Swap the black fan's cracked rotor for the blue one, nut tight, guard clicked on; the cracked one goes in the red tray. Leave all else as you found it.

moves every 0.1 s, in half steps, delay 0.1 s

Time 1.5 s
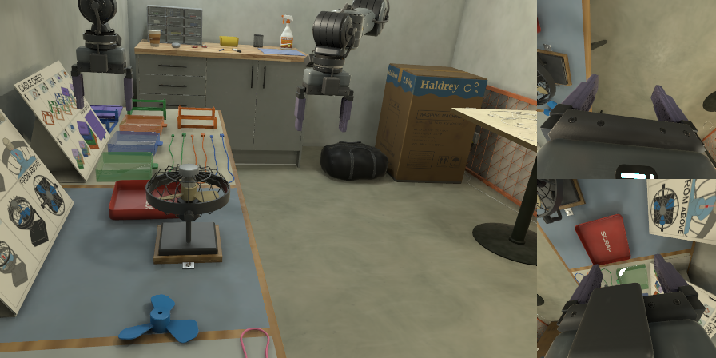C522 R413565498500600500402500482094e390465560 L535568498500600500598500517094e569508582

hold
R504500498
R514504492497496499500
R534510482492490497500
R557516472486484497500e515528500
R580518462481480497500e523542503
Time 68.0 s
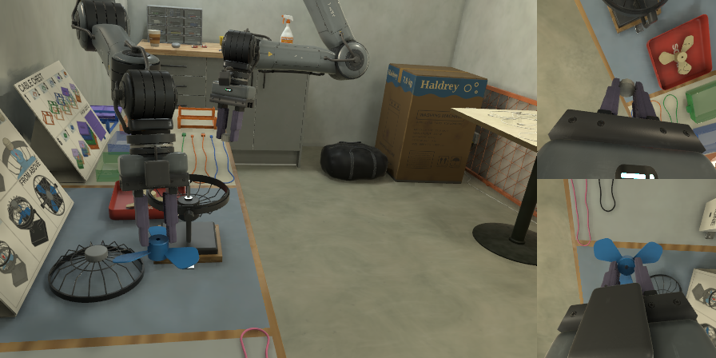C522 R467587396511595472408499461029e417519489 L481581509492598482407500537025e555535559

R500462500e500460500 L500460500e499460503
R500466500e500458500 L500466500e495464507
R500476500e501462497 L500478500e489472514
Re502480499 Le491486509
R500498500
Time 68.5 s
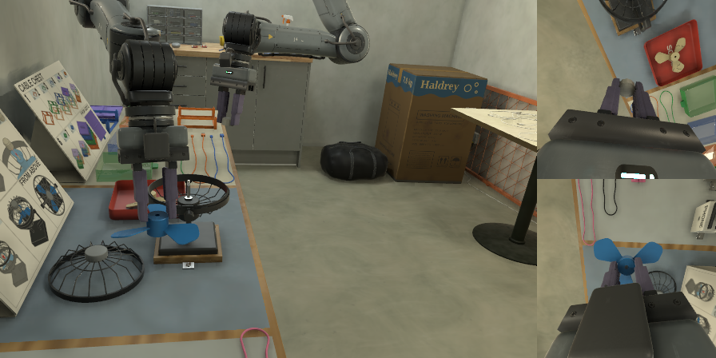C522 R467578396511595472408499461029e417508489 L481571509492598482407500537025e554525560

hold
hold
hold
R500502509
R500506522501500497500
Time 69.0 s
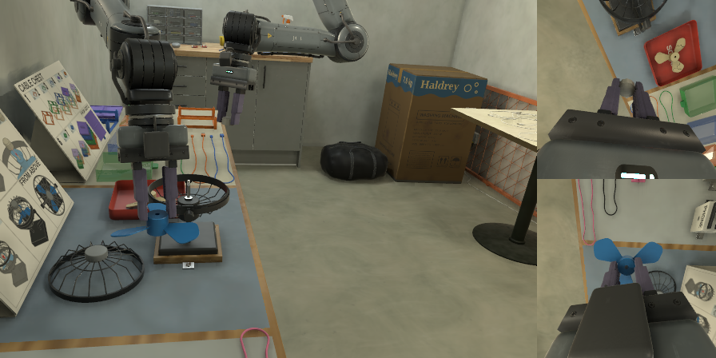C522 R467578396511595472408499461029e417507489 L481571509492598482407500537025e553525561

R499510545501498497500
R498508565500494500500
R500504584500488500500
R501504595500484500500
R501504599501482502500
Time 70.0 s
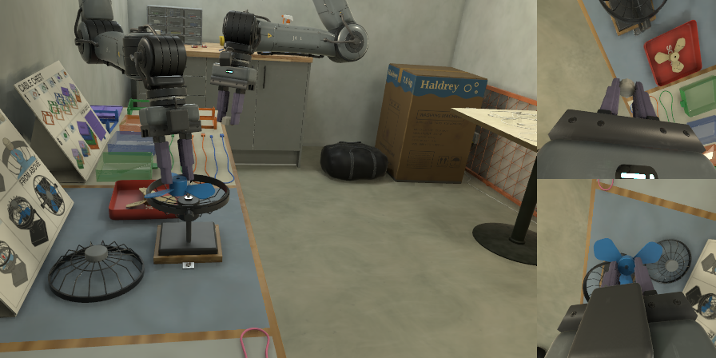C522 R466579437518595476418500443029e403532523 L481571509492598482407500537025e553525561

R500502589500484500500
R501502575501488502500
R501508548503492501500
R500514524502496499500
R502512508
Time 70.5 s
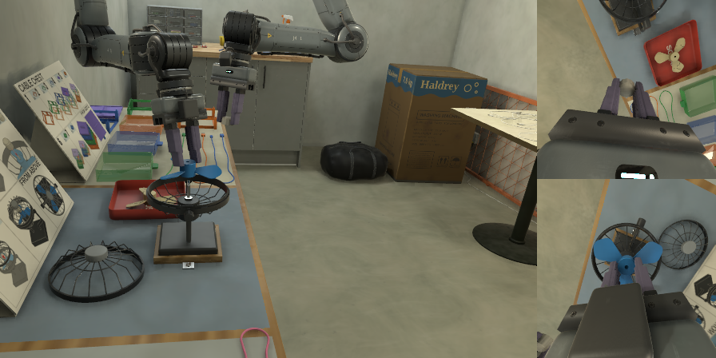C522 R466580459520596478426500432029e395536538 L481571509492598482407500537025e553525561

R499508503
hold
hold
hold
R502502499
R501504497
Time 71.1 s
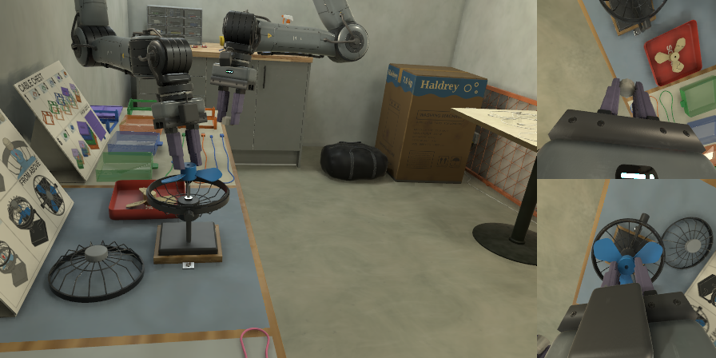C522 R466582460520596479427500432029e394536539 L481571509492598482407500537025e553525560

R501508497
R499510498
R500510500
R500510500
R500510500
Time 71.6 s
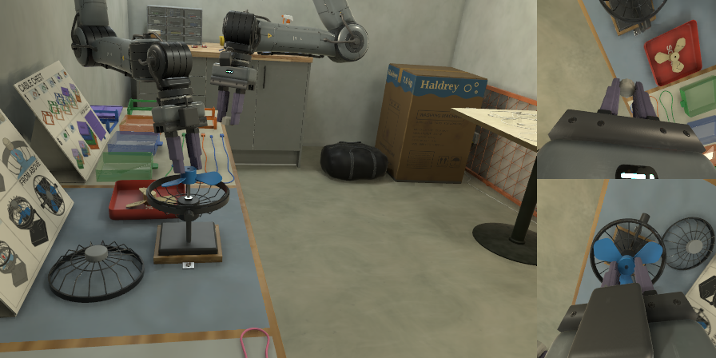C522 R467584460520596479427500432029e394536538 L481571509492598482407500537025e553525560

R500510500
R500510500
R500510500
R500510500
R500510500
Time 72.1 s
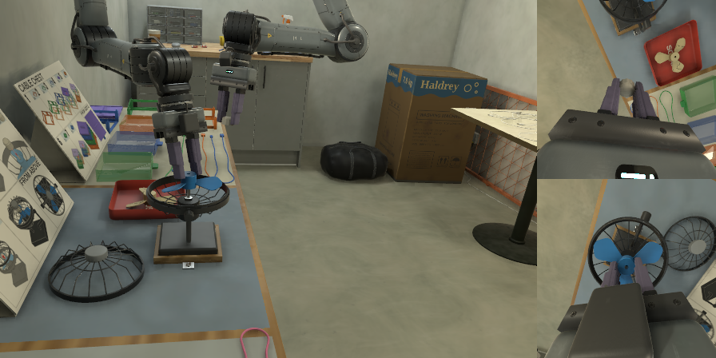C522 R467587460520596479427500432029e394536538 L481571509492598482407500537025e553525560

R500510500
R500510500
R500510500
R500510500
R500510500
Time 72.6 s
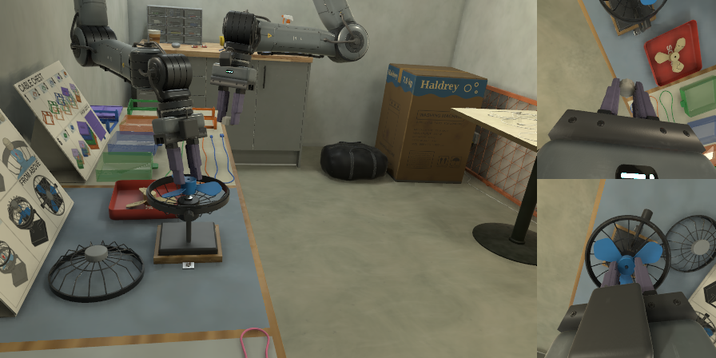C522 R467590460520596479427500432029e394536538 L481571509492598482407500537025e553525560

R500510500
R500510500
R500510500
R500508500
hold
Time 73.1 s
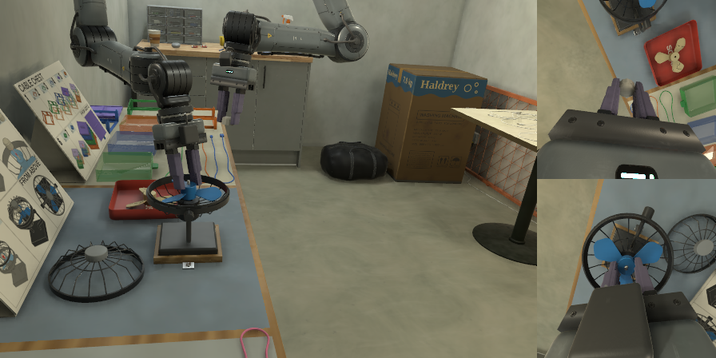C522 R467593460520596479427500432029e394536538 L481571509492598482407500537025e553525560

hold
R500500500
hold
hold
hold
R500500500500500500529
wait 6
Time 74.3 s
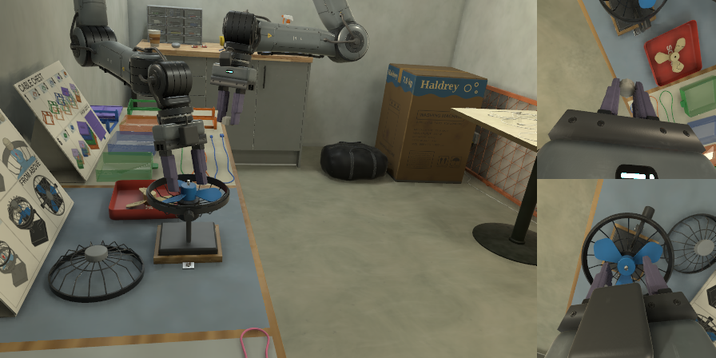C522 R467593460520595478427500432058e394536538 L481571509492598482407500537025e553525560

hold
R500496500
R500488500
R500472500
R496452497
R485446487500502500500
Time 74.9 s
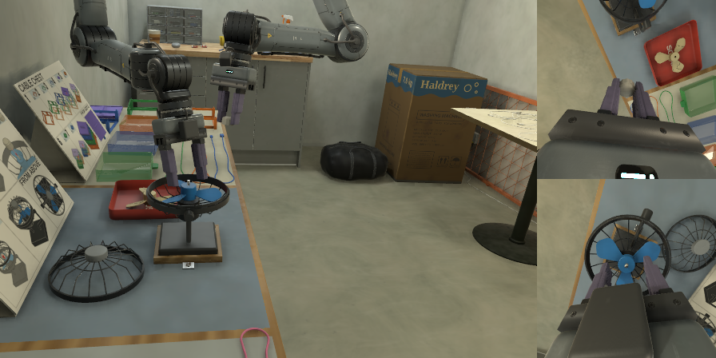C522 R466590460520595478427500432058e394536538 L481571509492598482407500537025e553525560

R459464464501508502500
R436484444504516503500 L498500496
R428494437504518503500 L496502487502498499500
R426498438504518503500 L492508470504496498500
R425500436504518503500 L485514450505494497500
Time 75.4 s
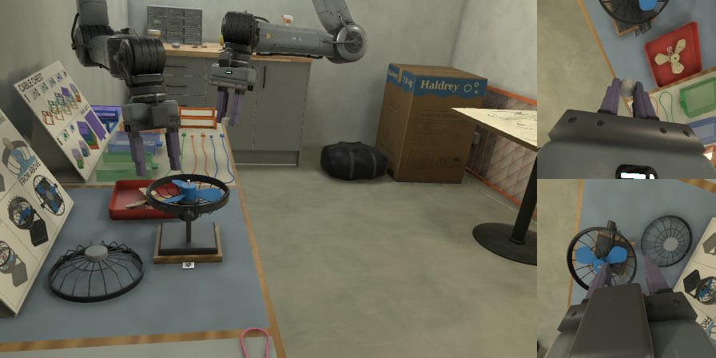C522 R452582448517596478419501441058e395536537 L481572507493598483407500536025e552525560

R423500437504520503500 L479518433507492497500
R425500436504520503500 L476522418507490497500
R430498438502518504500 L476524412508490498500
R437500448502516504500 L472524409510490497500
R449500458503512501500 L472524409510490497500
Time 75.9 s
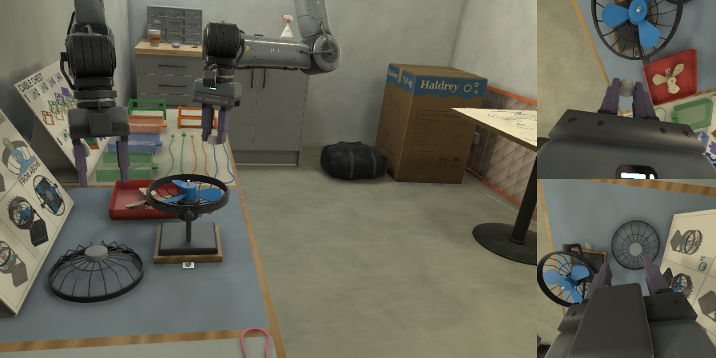C522 R432582431511597479410500456058e397534528 L475578487497599490404500529025e535532550

R466500470503508501500 L474524408510490497500
R481500483501506502500 L475524415508490498500
R490500494 L476520423505490497500
L482518440505492497500
L491516462
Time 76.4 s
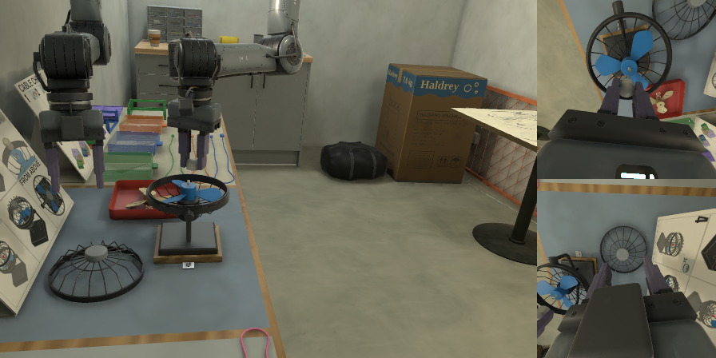C522 R426582425509598480408500461058e396533523 L468584465499600498402499520025e509533536

L496514482
L500512496
L500506500
hold
hold
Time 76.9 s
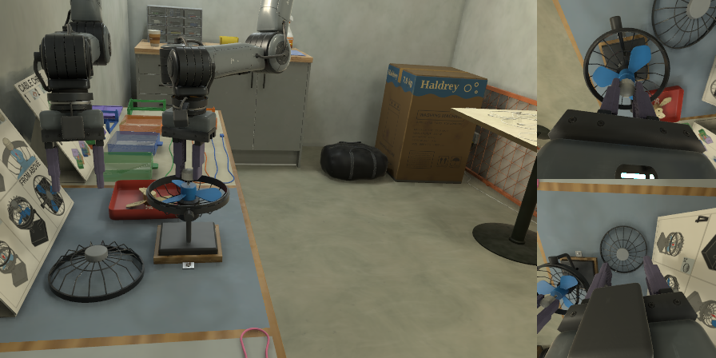C522 R426582425509598480408500461058e396533523 L467587460500600499402500519025e502532534

hold
L500502500
L500506500502498499500
L500506500
L499504498500500500500
L500506500
L500506500
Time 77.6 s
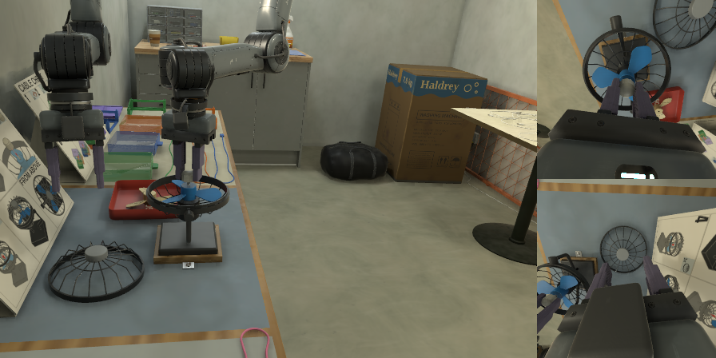C522 R426582425509598480408500461058e396533523 L467588460500600500402500518025e501532534

L500504500
L500504500
L500506500
L500506500
hold
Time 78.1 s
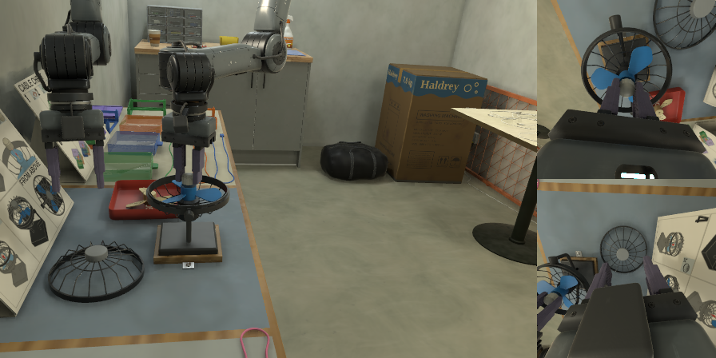C522 R426582425509598480408500461058e396533523 L467590460500600500402500518025e499532535

hold
L500502500500544500500
L500502500500590500500
L500502500500606500500
L500502500500608500500
